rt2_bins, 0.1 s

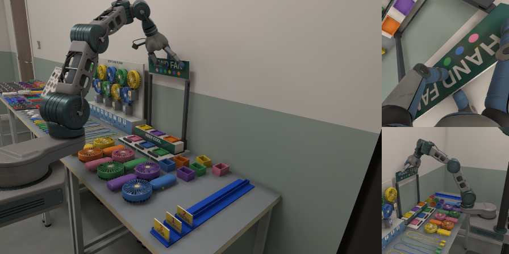R 694 162 409, 56 3 -83, 83 5 56, 0, tips 0 -5 155, 117 0 144, 0 12 158, -117 0 144. Base. Camera -7 -760 464, 67 68 -30, 73 -68 7

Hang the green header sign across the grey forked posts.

0 128 127 125 127 131 128 255 128 128 128 128 128 128 128 128 128 128 128 128 128 128 128
